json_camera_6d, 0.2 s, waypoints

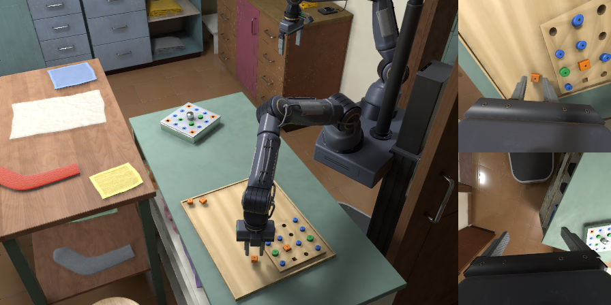R 259 -450 1877, 1 77 64, -67 47 -57, 110. L 77 304 1360, 0 77 64, 100 1 -2, 32. Base. Camera 1157, -1 -77 -64
{"right": {"position": [0.259, -0.450, 1.877], "rotation": [0.739, 0.424, -0.524, -0.674, 0.474, -0.566], "gripper": 0.110}, "left": {"position": [0.077, 0.304, 1.360], "rotation": [0.018, -0.640, 0.768, 1.000, 0.008, -0.017], "gripper": 0.032}, "base": [0.000, 0.000, 0.000]}

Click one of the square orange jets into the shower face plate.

{"right": {"position": [0.259, -0.450, 1.876], "rotation": [0.739, 0.425, -0.523, -0.674, 0.473, -0.567], "gripper": 0.110}, "left": {"position": [0.078, 0.309, 1.363], "rotation": [0.018, -0.640, 0.768, 1.000, 0.007, -0.017], "gripper": 0.032}, "base": [0.000, 0.000, 0.000]}
